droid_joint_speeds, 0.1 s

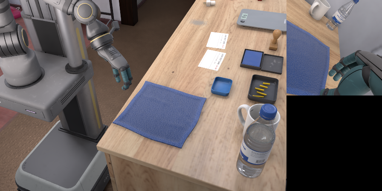R joints -37 7 57 113 137 -36 -121, 91 450 898, 1 2 -100, 46 89 2, 27, tips 13 19 105, 17 59 105, 3 59 105. Torso joints 415. Camera 641 787 1411, -67 -33 -66, -40 92 -5

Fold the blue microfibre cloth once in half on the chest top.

[0.46, 0.42, 0.14, -0.01, 0.15, 0.47, -1.10, 0.66, 0.000, 0.000, 0.000, 0.000, 0.000, 0.000, 0.000, 0.000, 0.000, 0.000]
